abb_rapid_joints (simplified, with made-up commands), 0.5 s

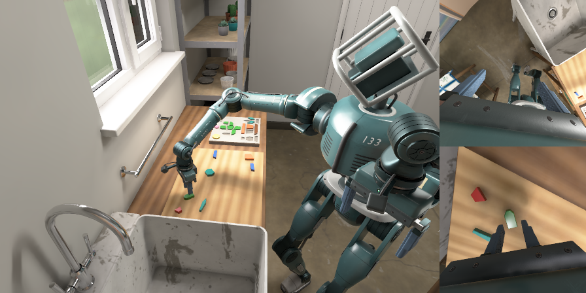R joints 89 58 -115 74 -83 65 17, 499 -432 62, -1 0 -100, -4 -100 0, 36. L joints 149 47 -119 102 -50 100 -132, 381 239 451, 0 0 -100, 0 -100 0, 110. Torso joints 402. Base. Camera 795 376 887, -41 -71 -58, -86 51 -3
T_ROB_R: MoveAbsJ [88.9,57.5,-115.2,73.7,-83.0,65.2,17.2], v10, fine, tool0;
T_ROB_R: g_MoveTo 36.4;
T_ROB_L: MoveAbsJ [149.2,47.5,-119.2,101.8,-50.2,100.3,-132.3], v10, fine, tool0;
T_ROB_L: g_MoveTo 110.0;
Set_torso [402.3];
Set_base [0.0,0.0,0.0];

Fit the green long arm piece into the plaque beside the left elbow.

T_ROB_R: MoveAbsJ [86.2,55.6,-115.0,71.4,-82.8,63.1,15.2], v40, fine, tool0;
Set_base [-0.1,-0.1,0.0];
